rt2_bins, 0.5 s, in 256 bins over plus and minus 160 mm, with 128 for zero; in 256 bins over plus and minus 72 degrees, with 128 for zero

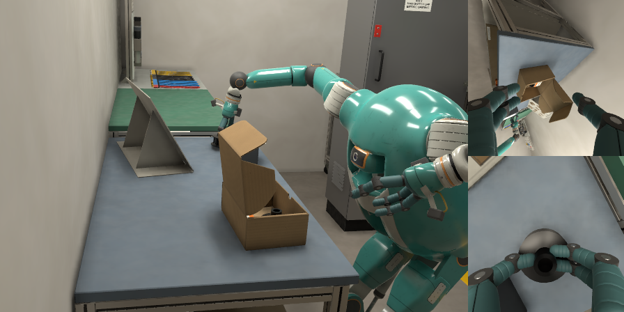R 341 -686 49, 21 -13 -97, -57 -82 -1, 20, tips 0 -22 129, 12 13 129, -12 17 129. L 368 315 194, 54 -62 -57, 83 26 50, 82, tips 0 51 146, 12 -48 147, -12 -49 147. Base. Camera 954 1054 566, -34 -89 -31, -94 34 5

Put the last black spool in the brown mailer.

0 128 128 190 128 128 128 246 128 129 128 128 127 128 128 127 127 128 128 128 128 128 128 90 128 128 128 128 128 128 128 128 128 128 128 128
